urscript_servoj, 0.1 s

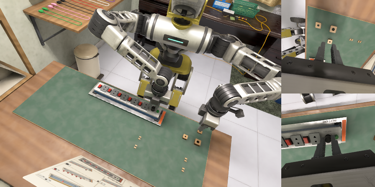R joints 114 11 -116 106 -71 65 85, 362 -1 80, -1 0 -100, 0 100 0, 18. L joints 99 53 -92 110 -83 93 -39, 415 214 133, 0 0 -100, 99 -11 0, 18. Torso joints 321. Base. Camera 824 10 728, -62 -11 -78, -31 94 11
servoj([1.9884, 0.1903, -2.0265, 1.8491, -1.2332, 1.1293, 1.4856]) # right
rq_move(214) # right
servoj([1.7322, 0.9167, -1.6127, 1.9210, -1.4487, 1.6182, -0.6763]) # left
rq_move(213) # left
set_torso([0.321])
set_base([0.000, 0.000, 0.0000])

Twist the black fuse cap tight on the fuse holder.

servoj([2.0302, 0.1720, -2.0693, 1.8544, -1.2017, 1.0789, 1.9456]) # right
rq_move(223) # right
set_base([0.000, 0.000, 0.0002])
